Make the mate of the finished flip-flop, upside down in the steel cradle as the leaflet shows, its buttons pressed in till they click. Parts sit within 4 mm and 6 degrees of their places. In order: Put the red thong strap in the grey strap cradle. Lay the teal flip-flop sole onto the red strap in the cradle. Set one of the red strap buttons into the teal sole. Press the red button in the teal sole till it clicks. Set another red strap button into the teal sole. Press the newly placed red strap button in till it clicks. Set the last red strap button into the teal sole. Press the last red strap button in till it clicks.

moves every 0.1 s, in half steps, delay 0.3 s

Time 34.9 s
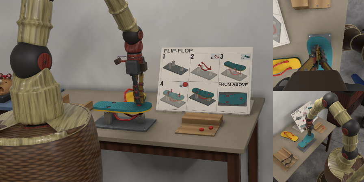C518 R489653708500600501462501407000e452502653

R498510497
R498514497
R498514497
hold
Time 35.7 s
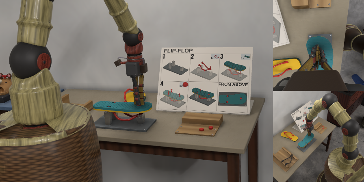C518 R489654708500600501462501407000e452503654

R566472469500500500528
R584486459
R593500457500500500532
R597508459
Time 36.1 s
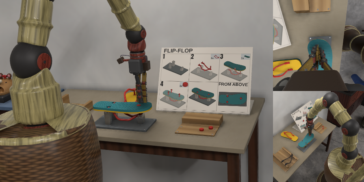C518 R496650705500600500462500407000e455501650

R595514460
R593516462
R592520460
R594522459
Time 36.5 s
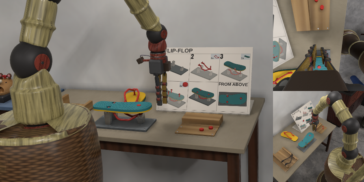C518 R517652696499600501462500407016e467506646

R594522459
R594522459
R590524461
R583526464
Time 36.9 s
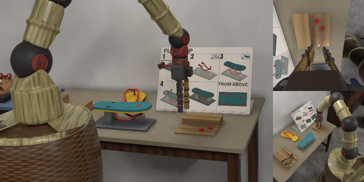C518 R539658687499600500462500407032e479514643

R571530468
R542532479
R517528493
R500516500
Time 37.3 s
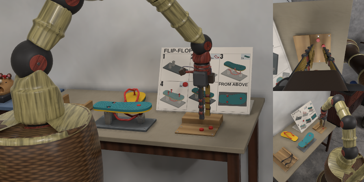C518 R559665679499600500462500407032e491524640

hold
hold
hold
R502506496
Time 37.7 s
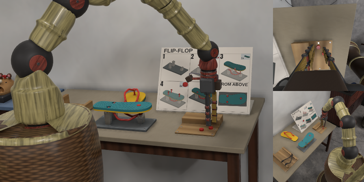C518 R559669679500600500462500407032e493527640

R503516498
R502518499
R499514498500500500476
R499506498
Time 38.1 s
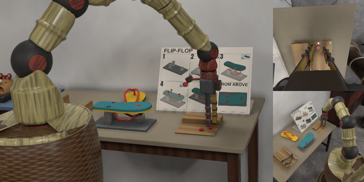C518 R560671679500600500462500407032e494529640

R498500497
hold
hold
hold
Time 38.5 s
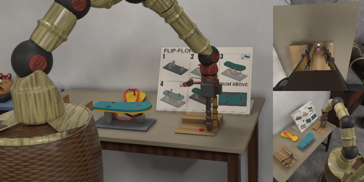C518 R560673679500600500462500407032e494531641

hold
hold
hold
R497480500
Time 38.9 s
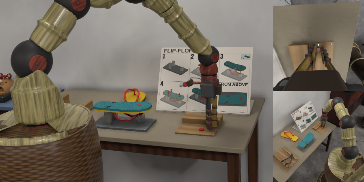C518 R560673679500600500462500407016e494531641

R494462499
R476444505
R451440511
R428446520
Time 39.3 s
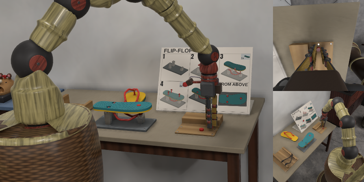C518 R560670679500600500462500407015e493528640

R410460526
R404468528
R406468527
R404468525
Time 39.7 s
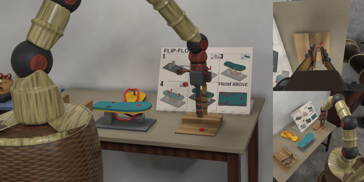C518 R543659684501600500462500407015e483516641

R404468525
R406468527
R404470528
R404474528
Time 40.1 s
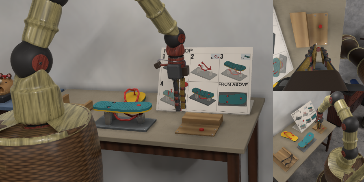C518 R525653689501600500462500407015e470506643

R404480528
R401488528
R400494529
R400498529
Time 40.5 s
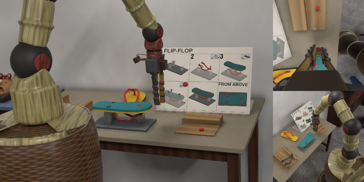C518 R504648696501600500462500407015e458499645

R402498529
R401500528
R401500528
R407500526
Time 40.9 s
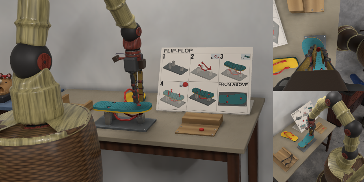C518 R483648702501600500462500407015e447496648

R418498523
R439498518
R461498511
R484498505
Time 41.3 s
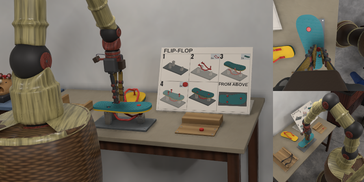C518 R463648708501600500462500407015e437495650

R496496501500498500500
hold
hold
R499498498
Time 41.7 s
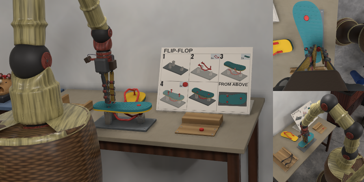C518 R457648710500600500463500407015e434495651

hold
hold
R500498497
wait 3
R496506501
R493514500
R494514499
R497510500
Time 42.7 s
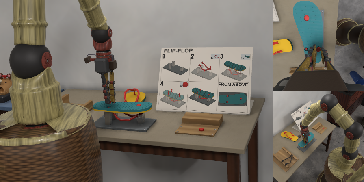C518 R457649710500600500463500407015e434496652

R499508498
R500506497
R500504497
R498504497
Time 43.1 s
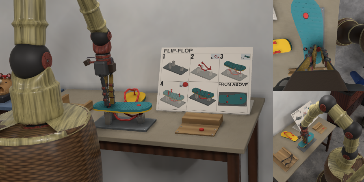C518 R456652710500600500463500407015e435497654

R498502497
hold
hold
R499498498500500500510
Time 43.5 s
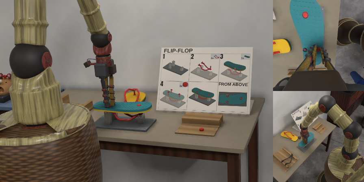C518 R456654710500600500463500407015e435498655

R499496498500500500505
hold
hold
hold
hold
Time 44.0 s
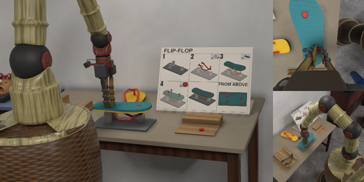C518 R456654710500600500463500407018e435498654

R500498497500500500504
hold
hold
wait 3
R500498500
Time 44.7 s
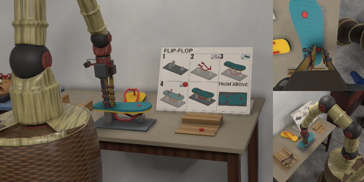C518 R456654710500600500463500407024e435498654

R500494500
R500490500
R500490500
hold
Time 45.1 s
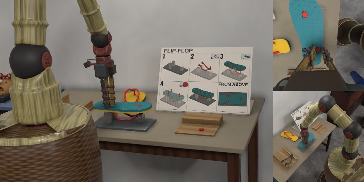C518 R456654710500600500463500407024e435498654

hold
R499496498500500500475
hold
hold
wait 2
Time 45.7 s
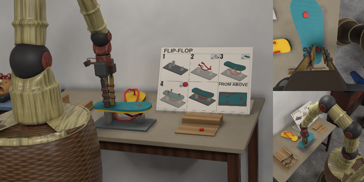C518 R456653710500600500463500407024e435497654

hold
hold
hold
R500498497
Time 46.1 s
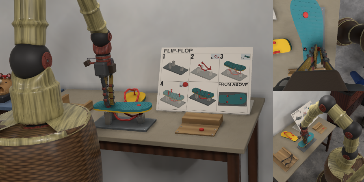C518 R456653710500600500463500407000e435497654

R500502497
R499506498
R499508498
R499510498
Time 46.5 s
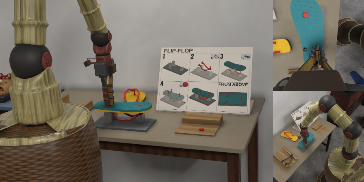C518 R456653710500600500463500407000e435498654

R499512498
R499516498
R499516498
hold
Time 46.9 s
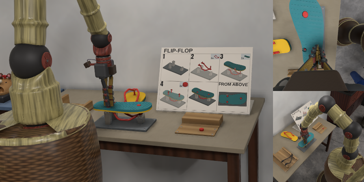C518 R456654710500600500463500407000e435499655

hold
R500498497
R506482495500500500510
R535474484500500500503
R565472470503500500514
